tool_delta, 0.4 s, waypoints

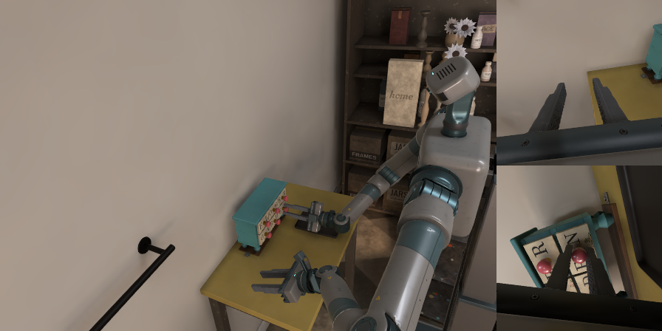R 55 1114 1351, -88 0 48, -23 88 -41, 25. L -67 969 823, -79 43 44, 49 0 87, 48. Base. Camera 1199, -6 53 84, 99 11 0

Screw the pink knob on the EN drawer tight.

R500500500499501502517 L500500500 B500500500
